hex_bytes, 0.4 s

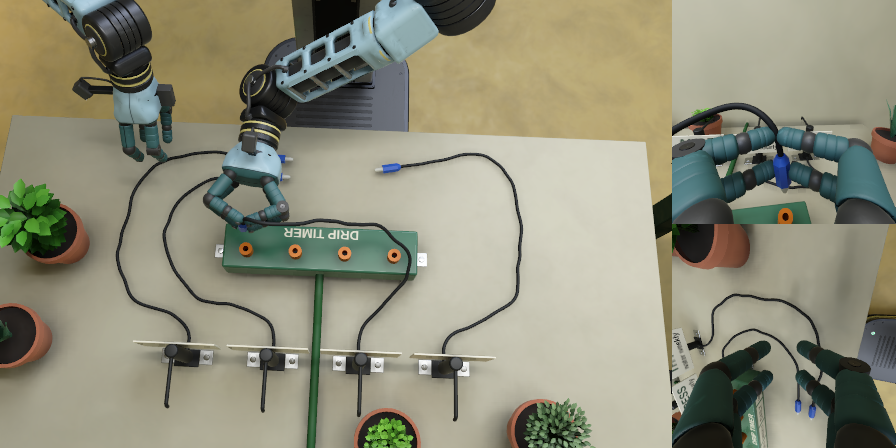R -290 940 409, -2 94 -34, 4 34 94, 26, tips 19 -21 131, 19 21 131, -19 21 131, -19 -20 131. L -135 870 241, -17 5 -98, -98 -4 17, 0, tips 19 2 107, 19 -15 107, -19 -14 108, -19 11 106. Camera 1058, 0 96 28, 100 0 0

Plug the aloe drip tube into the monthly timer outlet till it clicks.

800800800800800800C5380080080080080080080080080080080080063183085B7CB828839FF8800800800800800800800800800800800800
